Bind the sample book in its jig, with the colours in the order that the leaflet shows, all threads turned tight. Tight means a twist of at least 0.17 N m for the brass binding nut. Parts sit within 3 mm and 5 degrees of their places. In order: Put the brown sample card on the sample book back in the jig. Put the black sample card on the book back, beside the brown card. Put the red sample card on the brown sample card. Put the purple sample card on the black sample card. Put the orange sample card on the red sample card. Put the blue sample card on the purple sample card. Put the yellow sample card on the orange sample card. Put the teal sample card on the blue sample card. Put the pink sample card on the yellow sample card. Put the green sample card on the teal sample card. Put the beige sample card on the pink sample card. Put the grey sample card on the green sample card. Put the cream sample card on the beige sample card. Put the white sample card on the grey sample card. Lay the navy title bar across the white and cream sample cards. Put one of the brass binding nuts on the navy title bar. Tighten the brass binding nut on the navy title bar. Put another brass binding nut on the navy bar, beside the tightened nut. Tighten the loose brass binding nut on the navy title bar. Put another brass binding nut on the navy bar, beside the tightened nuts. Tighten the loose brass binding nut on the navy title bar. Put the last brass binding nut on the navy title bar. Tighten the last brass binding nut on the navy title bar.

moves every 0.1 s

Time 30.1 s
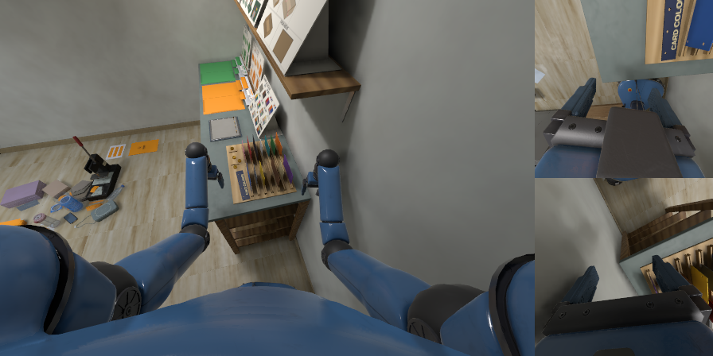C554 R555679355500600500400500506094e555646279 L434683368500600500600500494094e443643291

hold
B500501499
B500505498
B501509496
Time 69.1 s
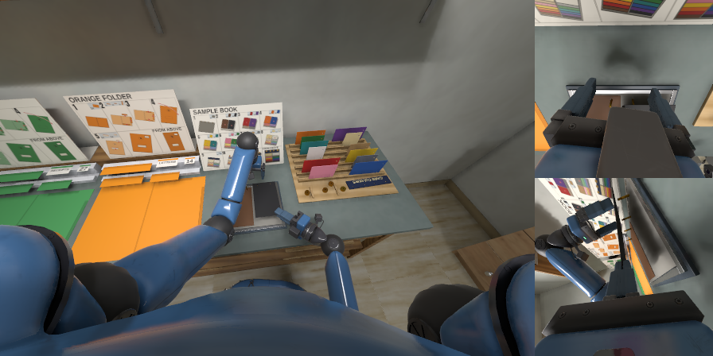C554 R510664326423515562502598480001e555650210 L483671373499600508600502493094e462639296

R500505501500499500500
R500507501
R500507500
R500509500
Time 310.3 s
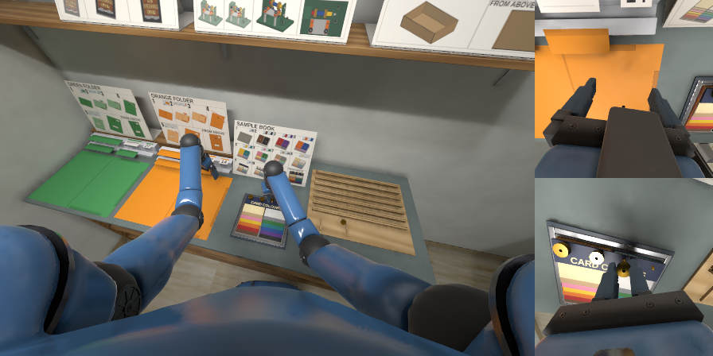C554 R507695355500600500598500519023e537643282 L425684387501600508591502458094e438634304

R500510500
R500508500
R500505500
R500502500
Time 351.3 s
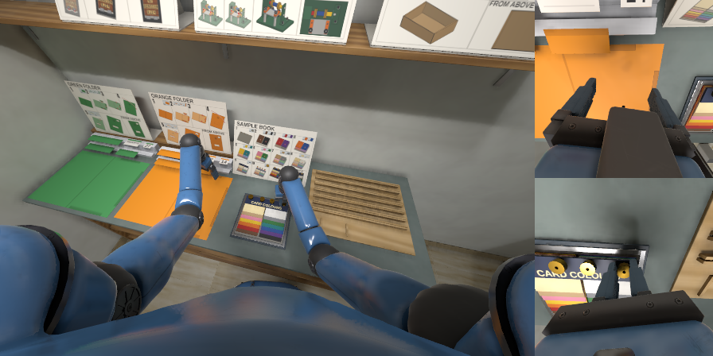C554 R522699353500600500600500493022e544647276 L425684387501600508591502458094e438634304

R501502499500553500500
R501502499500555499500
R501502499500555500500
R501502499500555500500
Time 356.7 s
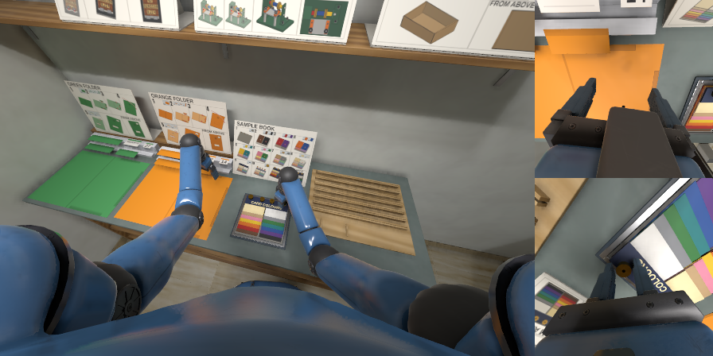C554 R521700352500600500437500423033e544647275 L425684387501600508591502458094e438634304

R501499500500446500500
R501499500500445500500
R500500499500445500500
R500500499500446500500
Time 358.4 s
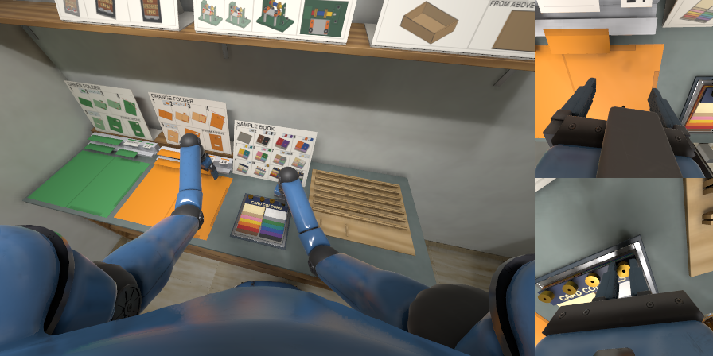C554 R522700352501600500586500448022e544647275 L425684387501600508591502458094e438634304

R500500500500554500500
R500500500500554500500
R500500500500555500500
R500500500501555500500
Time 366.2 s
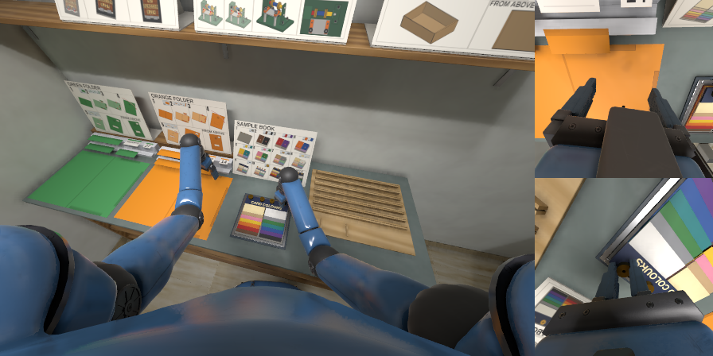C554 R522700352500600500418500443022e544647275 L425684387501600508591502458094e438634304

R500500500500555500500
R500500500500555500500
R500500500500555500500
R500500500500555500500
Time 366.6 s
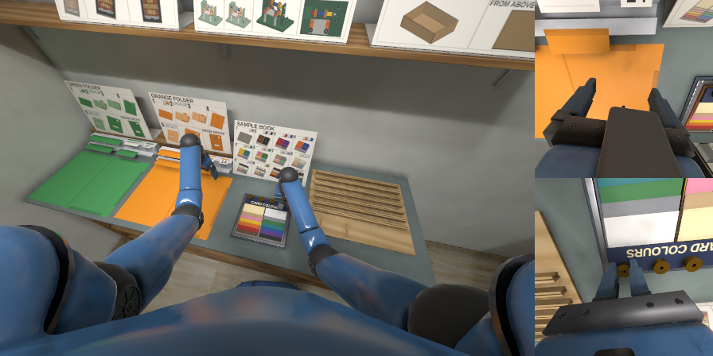C554 R522700352500600500403500525022e545647275 L425684387501600508591502458094e438634304

R500500500500555500500
R500500500500554500500
R500500500500554500500
R500500500500555500500
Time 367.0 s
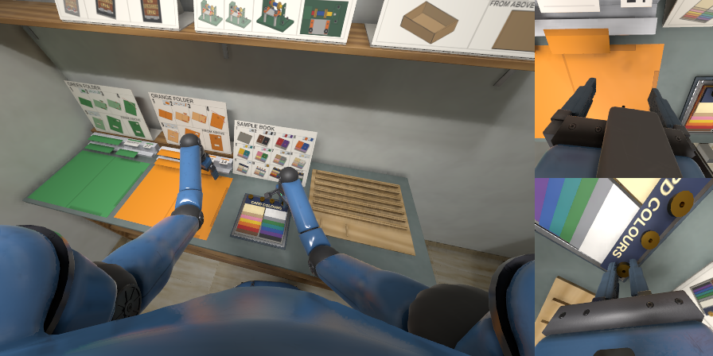C554 R522700352500600500454500589022e545647275 L425684387501600508591502458094e438634304

R500500500500555500500
R500500500500555500500
R500500500500555500500
R500500500500555500500
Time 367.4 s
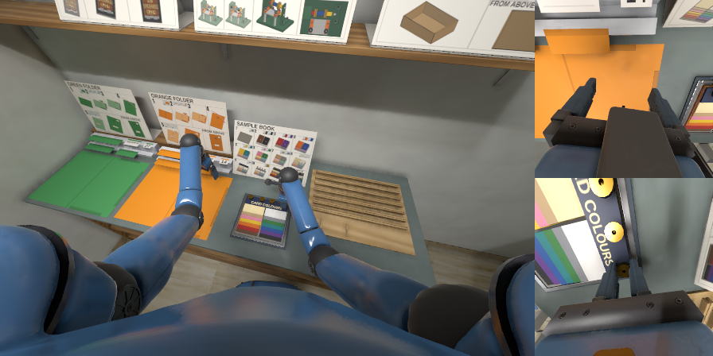C554 R522700352500600500526500597022e544647275 L425684387501600508591502458094e438634304

R500500500500554500500
R500500500500550500500
R500500500500532500500
hold
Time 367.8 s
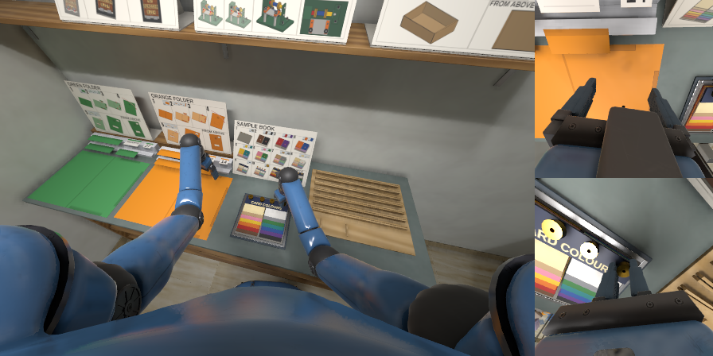C554 R522700352500600500587500549022e544647275 L425684387501600508591502458094e438634304

hold
hold
R500500500500500500511
hold
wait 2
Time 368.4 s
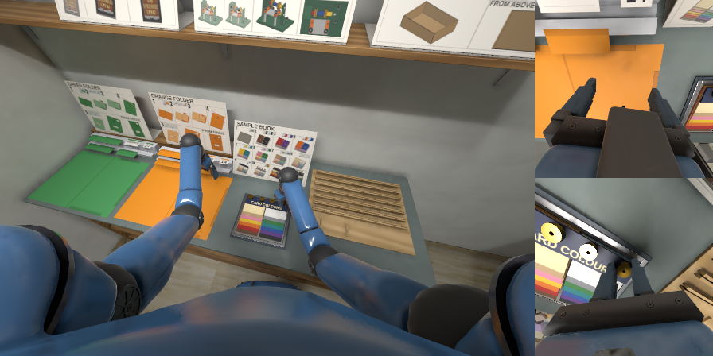C554 R522700352500600500588500548028e544647275 L425684387501600508591502458094e438634304

hold
hold
R500500499500487500500
R500499499500465500500
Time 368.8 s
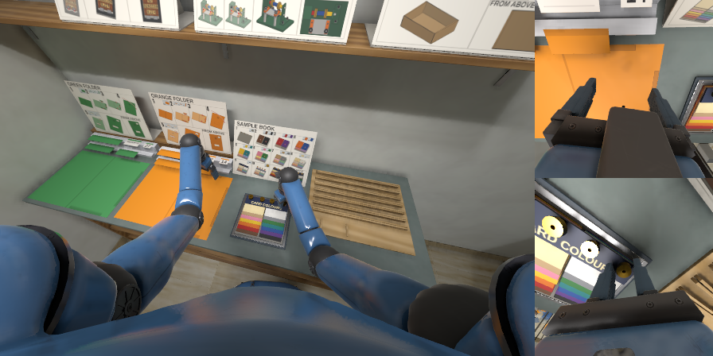C554 R522700352500600500579500561033e544647275 L425684387501600508591502458094e438634304

R500499500500450500500
R500500500500446500500
R500500500500446500500
R501500500500445500500
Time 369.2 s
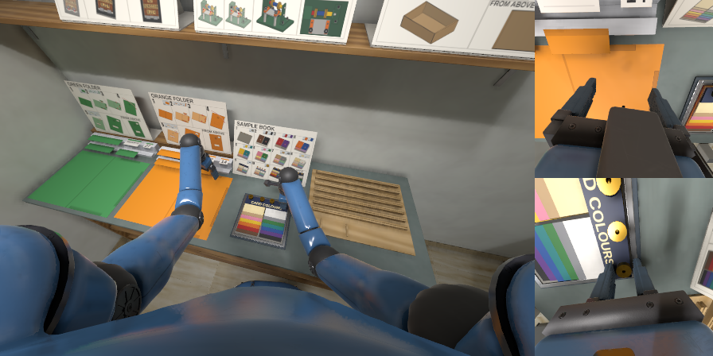C554 R522700352500600500508500600033e544647275 L425684387501600508591502458094e438634304

R501499500500445500500
R500499499500446500500
R500500499500445500500
R500500500500445500500
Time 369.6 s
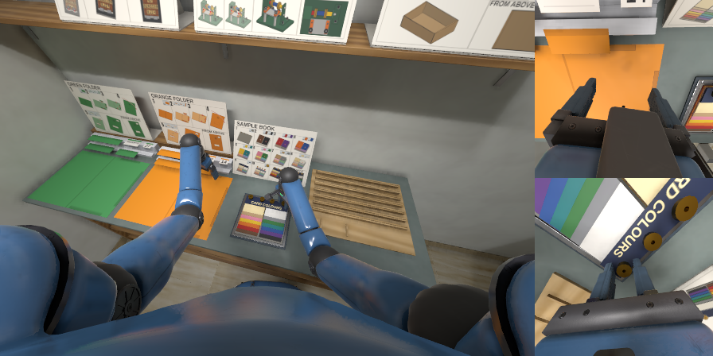C554 R522700352500600500431500572033e545647275 L425684387501600508591502458094e438634304

R500500500500445500500
R500499500500446500500
R500499500500446500500
R500499500500445500500
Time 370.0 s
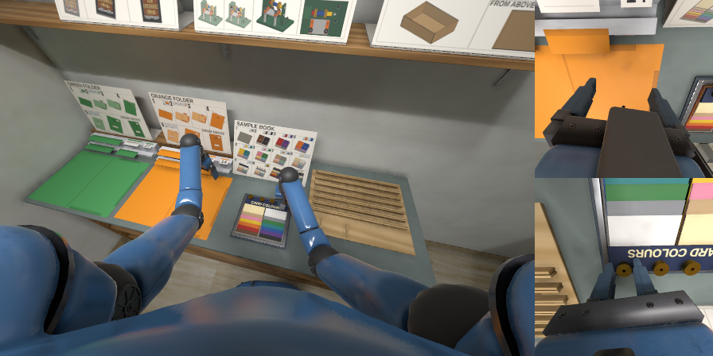C554 R522700352500600500400500496033e545647275 L425684387501600508591502458094e438634304

R500500500500445500500
R500500500500445500500
R500500500500445499500
R500499499500446499500
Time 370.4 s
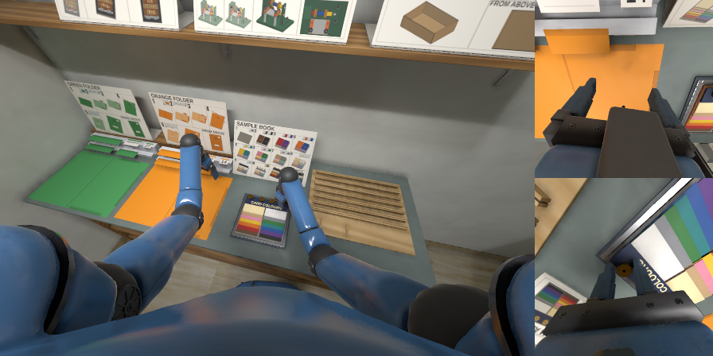C554 R522700352500600500429500429033e544647275 L425684387501600508591502458094e438634304

R500499499500446500500
R500500500500445500500
R500500500500445500500
R500499500500445500500
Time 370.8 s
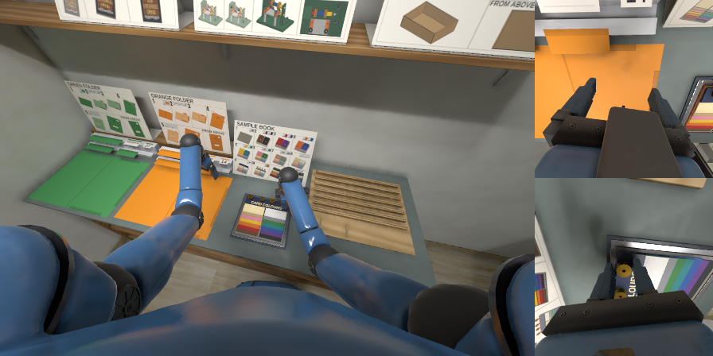C554 R522700352500600500516500401033e544647275 L425684387501600508591502458094e438634304

R500499500500446500500
R500500500500446500500
R500500500500445500500
R500499500500445500500
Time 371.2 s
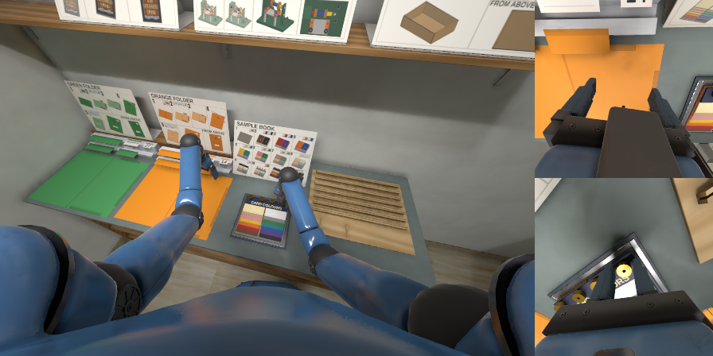C554 R522700352500600500585500447033e544647275 L425684387501600508591502458094e438634304

R500499499500458500479
R500500499500480500500
hold
hold
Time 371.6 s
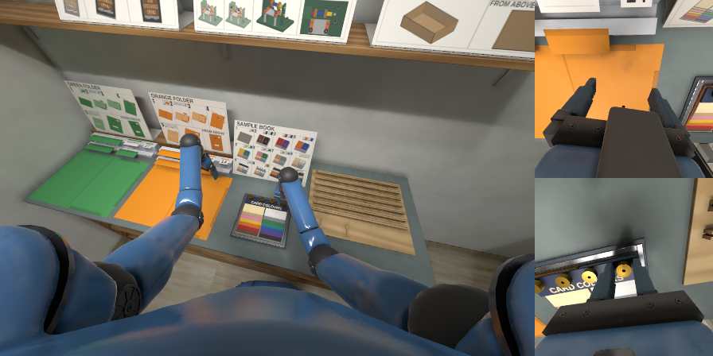C554 R522700352500600500596500472029e544647275 L425684387501600508591502458094e438634304

hold
hold
hold
hold
R500500500500513500500
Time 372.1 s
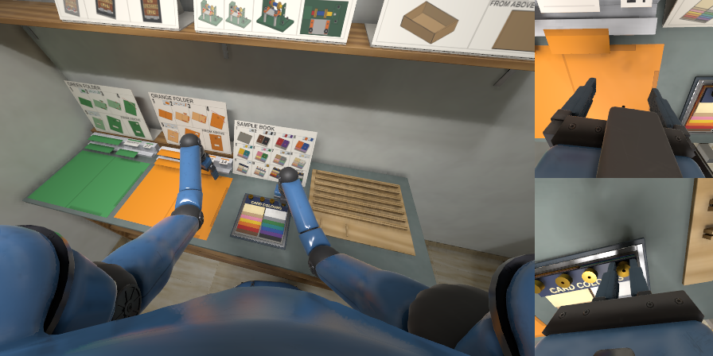C554 R522700352500600500596500472022e544647275 L425684387501600508591502458094e438634304

R500500500500535500500
R500500500500550500500
R500500500500554500500
R500500500500555500500
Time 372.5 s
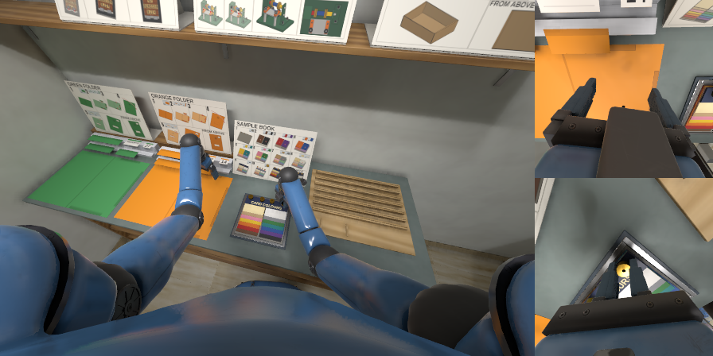C554 R522700352500600500549500413022e544647275 L425684387501600508591502458094e438634304

R500500500500555500500
R500500500500555500500
R500500500500555500500
R500500500500554500500
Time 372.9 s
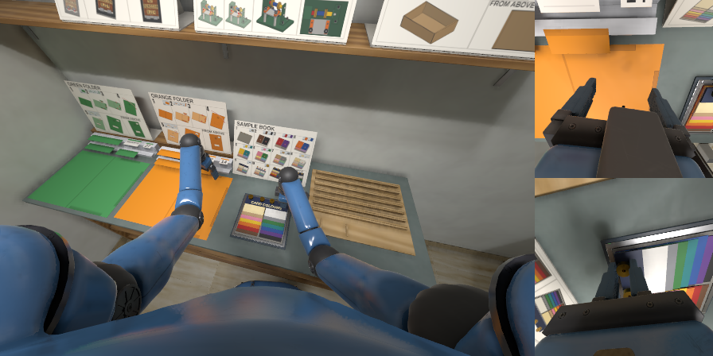C554 R522700352500600500467500406022e544647275 L425684387501600508591502458094e438634304

R500500500500554500500
R500500500500555500500
R500500500500555500500
R500500500500555500500
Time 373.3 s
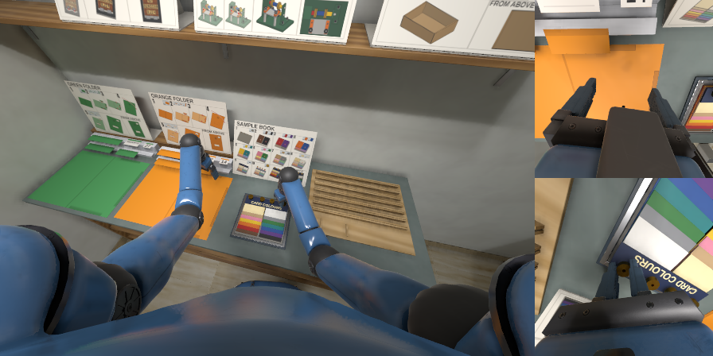C554 R522700352500600500407500462022e544647275 L425684387501600508591502458094e438634304

R500500500500555500500
R500500500500555500500
R500500500500555500500
R500500500500554500500
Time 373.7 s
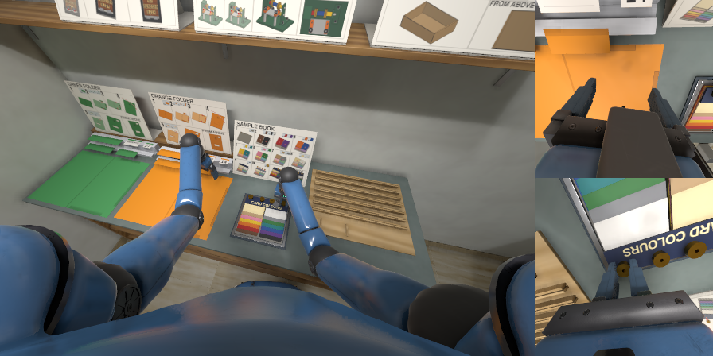C554 R522700352500600500410500544022e545647275 L425684387501600508591502458094e438634304

R500500500500554500500
R500500500500555500500
R500500500500555500500
R500500500500555500500
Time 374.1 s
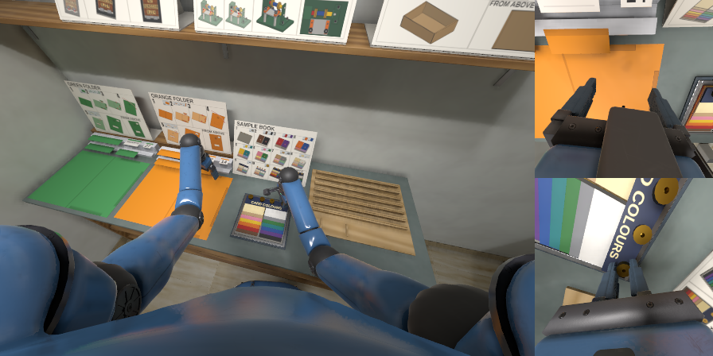C554 R522700352500600500474500596022e545647275 L425684387501600508591502458094e438634304

R500500500500555500500
R500500500500555500500
R500500500500555500500
R500500500500554500500
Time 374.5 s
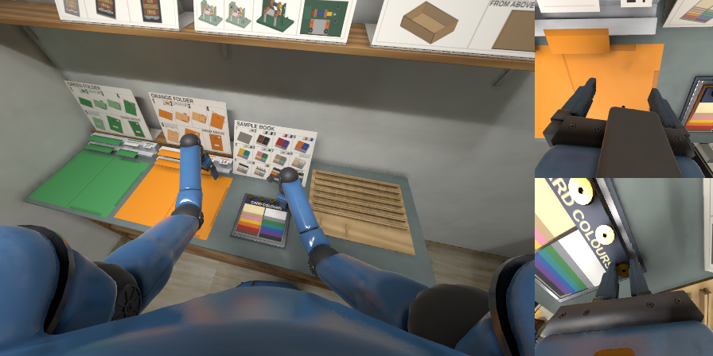C554 R522700352500600500555500584022e545647275 L425684387501600508591502458094e438634304

R500500500500554500500
R500500500500542500500
R500500500500520500500
hold
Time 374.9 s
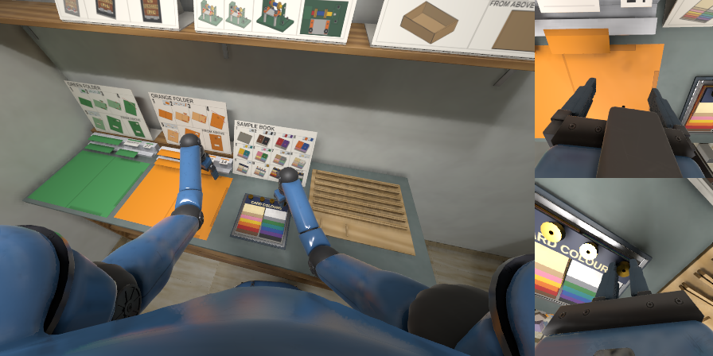C554 R522700352500600500588500548022e544647275 L425684387501600508591502458094e438634304

hold
R500500500500500500511
hold
hold
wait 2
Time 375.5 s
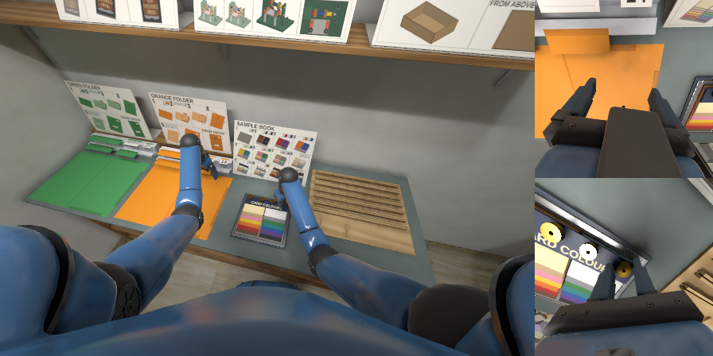C554 R522700352500600500588500548033e544647275 L425684387501600508591502458094e438634304

hold
R500500500500496500500
R500500500500478500500
R500499500500459500500
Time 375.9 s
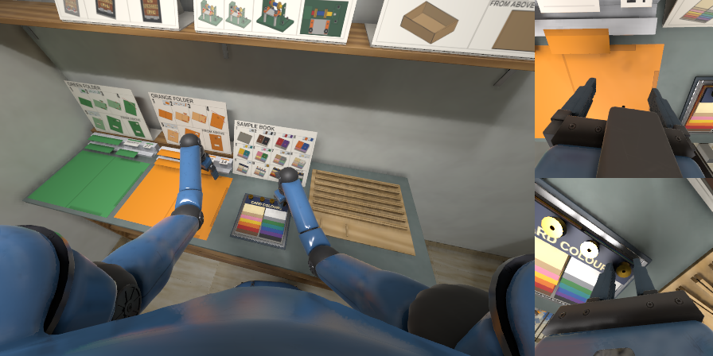C554 R522700352500600500580500560033e544647275 L425684387501600508591502458094e438634304

R500499499500451500500
R500500499500450500500
R500500500500449500500
R500499500500449500500
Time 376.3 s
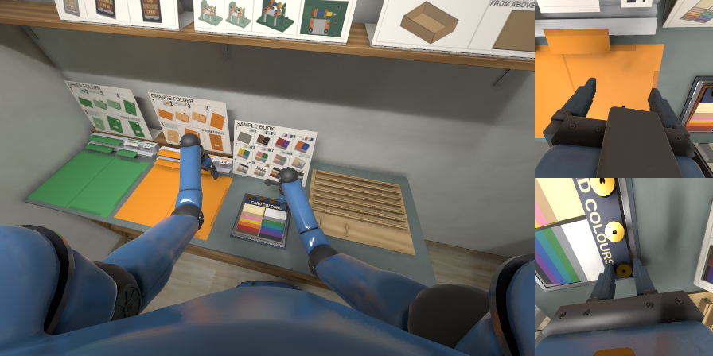C554 R522700352500600500515500599033e544647275 L425684387501600508591502458094e438634304

R500499500500449500500
R500500500500449500500
R500500500500449500500
R500500500500450500500
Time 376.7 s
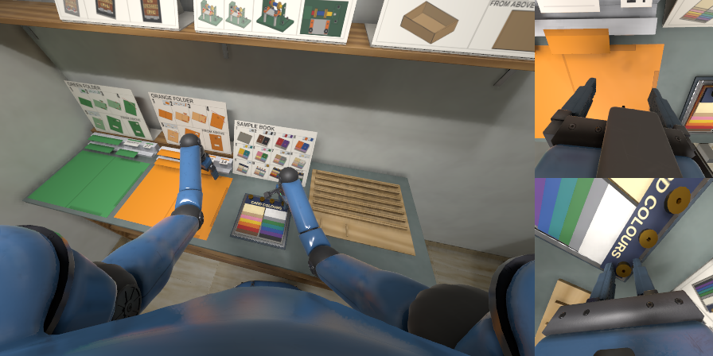C554 R522700352500600501440500580033e545647275 L425684387501600508591502458094e438634304

R500499499500450500500
R500499499500449500500
R500500500500449499500
R500500500500449499500
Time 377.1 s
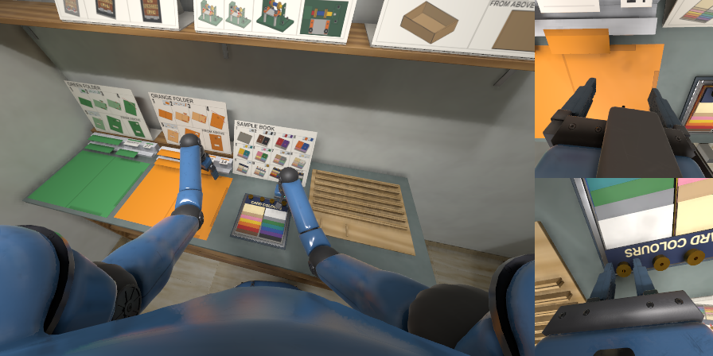C554 R522700352500600501401500515033e544647275 L425684387501600508591502458094e438634304

R500499500500449500500
R501499500500449500500
R501500500500450500500
R500500499500450500500
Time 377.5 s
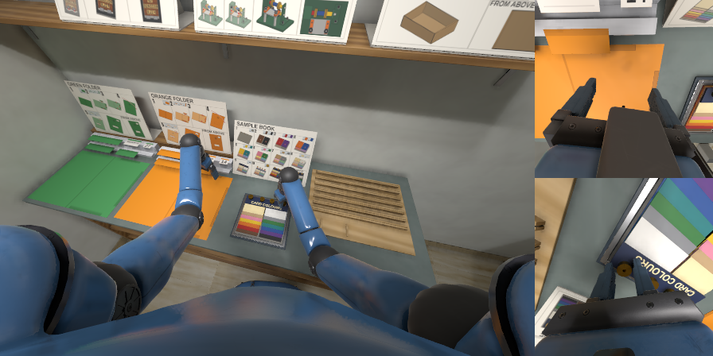C554 R522700352500600500419500441033e545647275 L425684387501600508591502458094e438634304

R500500499500449500500
R500499500500449499500
R500499500500449499500
R499500500500449500500
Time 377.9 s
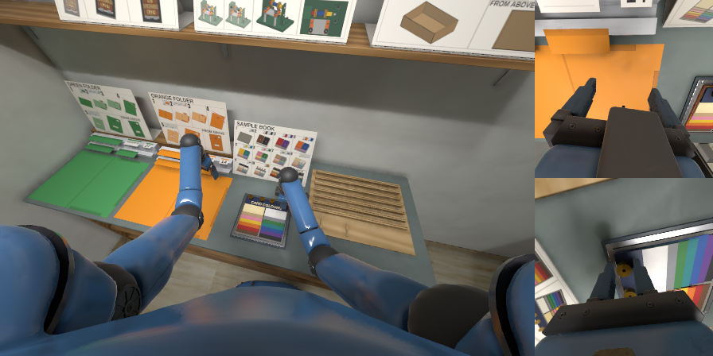C554 R522700352500600500485500401033e544647275 L425684387501600508591502458094e438634304

R500500500500449500500
R500499500500453500479
R500499500500471500500
hold
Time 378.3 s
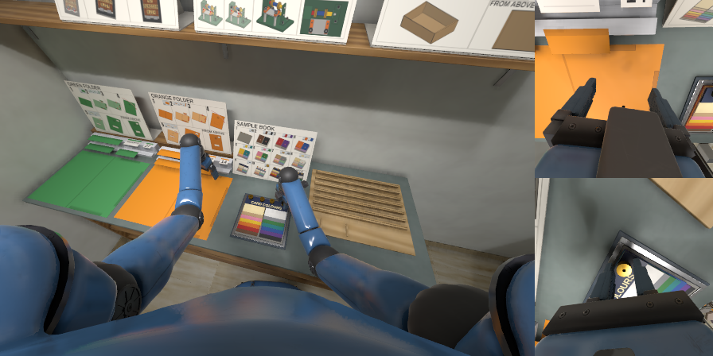C554 R522700352500600500547500412033e544647275 L425684387501600508591502458094e438634304

hold
hold
hold
R500500500500504500500
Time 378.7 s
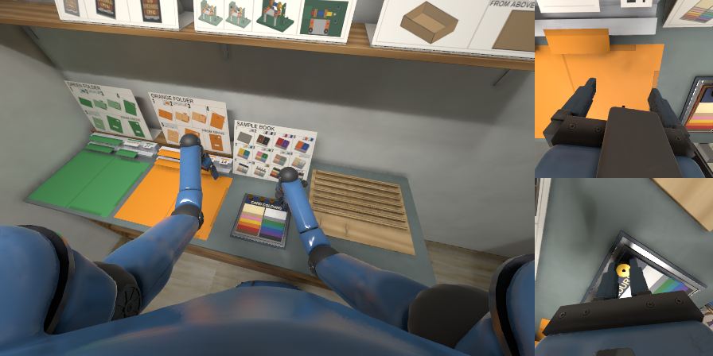C554 R522700352500600500548500412022e544647275 L425684387501600508591502458094e438634304

R500500500500523500500
R500500500500543500500
R500500500500552500500
R500500500500554500500
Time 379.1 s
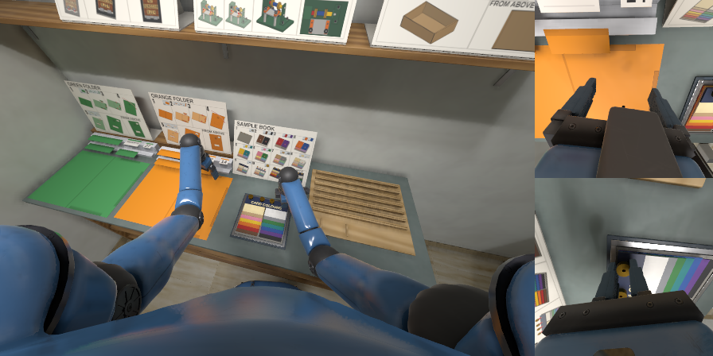C554 R522700352500600500494500400022e544647275 L425684387501600508591502458094e438634304

R500500500500554500500
R500500500500554500500
R500500500500554500500
R500500500500554500500
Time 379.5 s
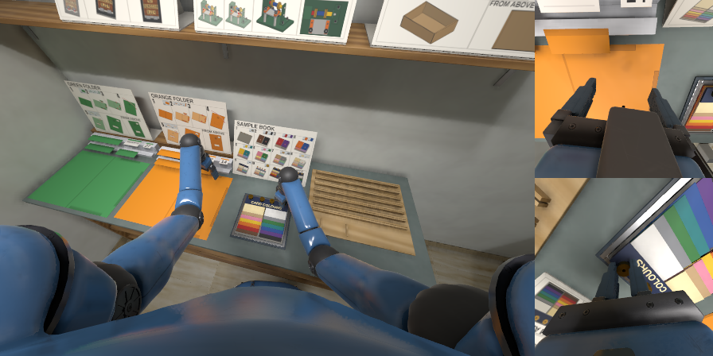C554 R522700352500600500429500429022e544647275 L425684387501600508591502458094e438634304

R500500500500554500500
R500500500500554500500
R500500500500554500500
R500500500500554500500
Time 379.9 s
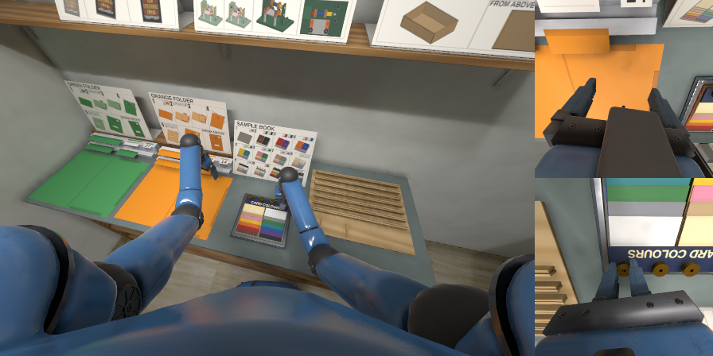C554 R522700352500600500400500505022e544647275 L425684387501600508591502458094e438634304

R500500500500554500500
R500500500500554500500
R500500500500554500500
R500500500500554500500
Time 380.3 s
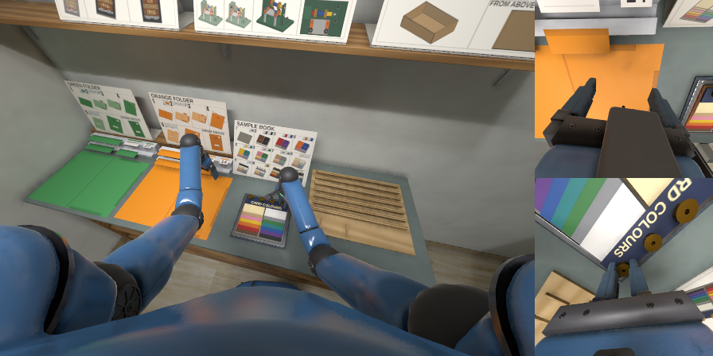C554 R522700352500600500445500583022e544647275 L425684387501600508591502458094e438634304

R500500500500554500500
R500500500500555500500
R500500500500555500500
R500500500500551500500
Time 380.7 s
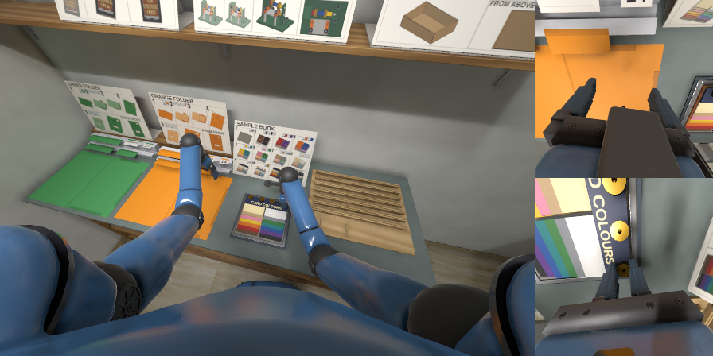C554 R521700352500600500524500597022e544647275 L425684387501600508591502458094e438634304

R501500500500532500500
R501500500500512499500
hold
hold
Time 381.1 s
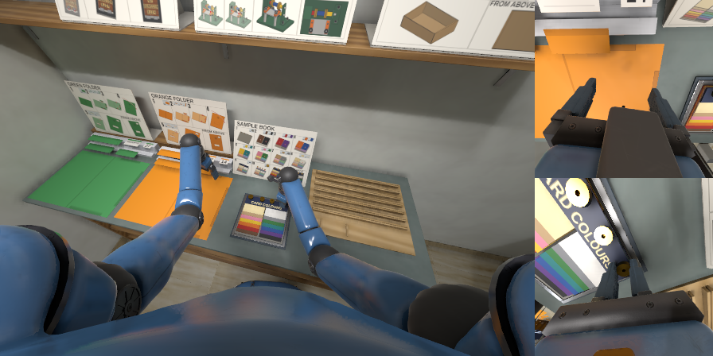C554 R522700352500600500549500587023e544647275 L425684387501600508591502458094e438634304

R500500500501501500519
hold
R500500500500501500500
hold
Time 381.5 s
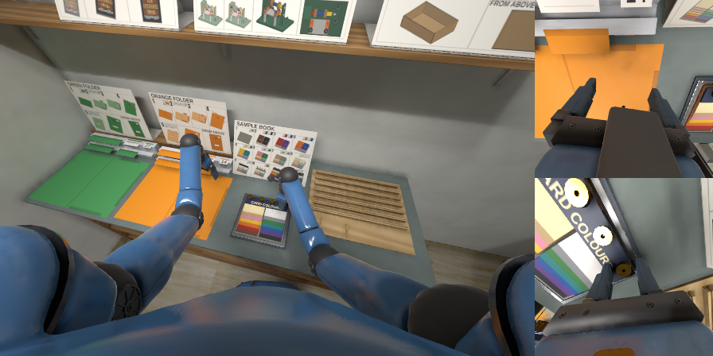C554 R522700352500600500550500586042e544647275 L425684387501600508591502458094e438634304

hold
hold
R500497499
R500486499
R501475497501500500500
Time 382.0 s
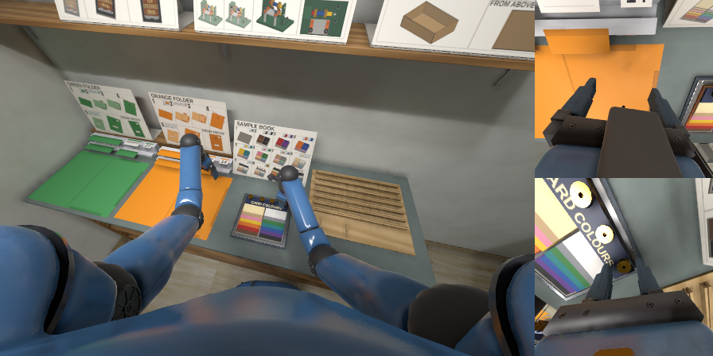C554 R522696352500600501550499586042e544647275 L425684387501600508591502458094e438634304

R504469489504500501500
R506468479506500502500
R507471475507500502500
R507476476508500502500
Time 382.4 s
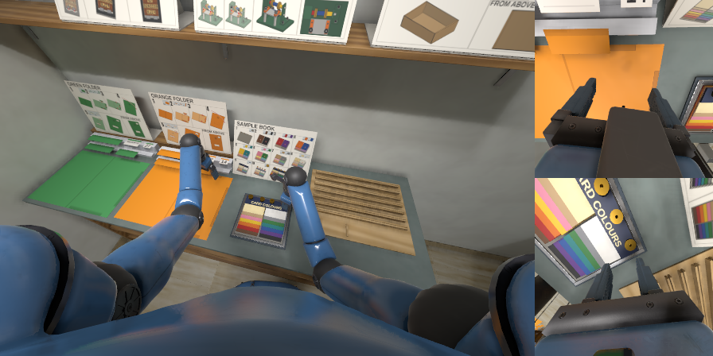C554 R524684344498600509551493586042e547651266 L425684387501600508591502458094e438634304

R506483481506500502500
R504490488503500501500
R502496495
R500499499500500500500
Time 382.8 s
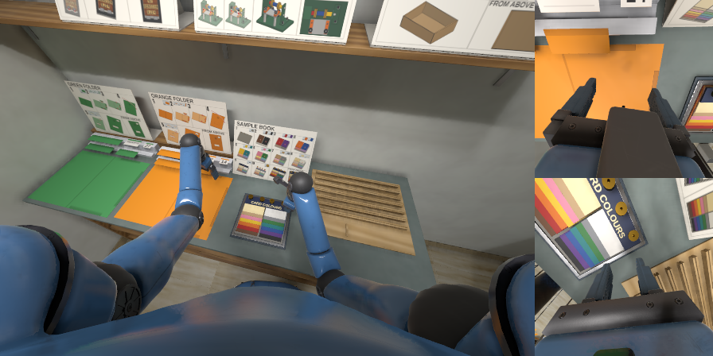C554 R526678339496599515551489585042e549653260 L425684387501600508591502458094e438634304

hold
hold
hold
hold
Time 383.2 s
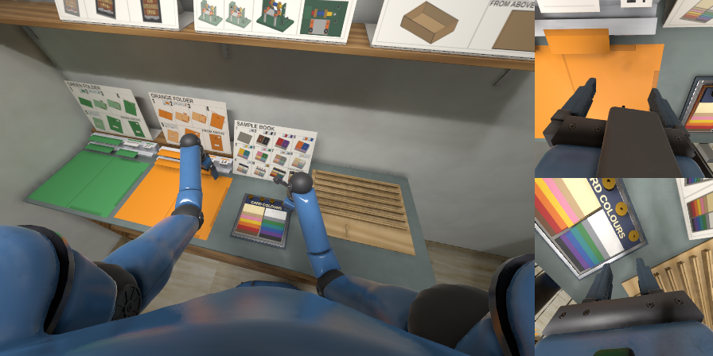C554 R525678338496599515551489585042e549653259 L425684387501600508591502458094e438634304

hold
hold
hold
hold
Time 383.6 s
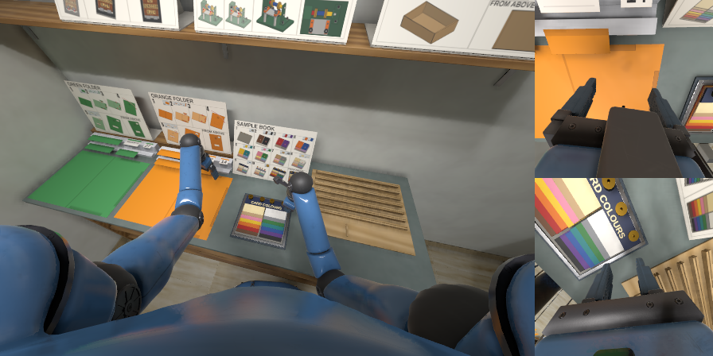C554 R525678338496599515551489585042e549653259 L425684387501600508591502458094e438634304

hold
hold
hold
hold
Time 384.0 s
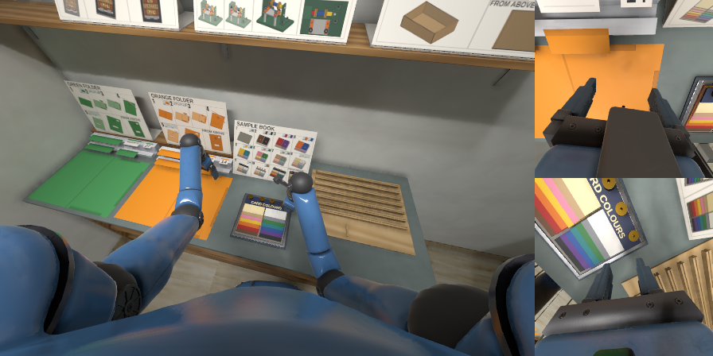C554 R525678338496599515551489585042e549653259 L425684387501600508591502458094e438634304

done
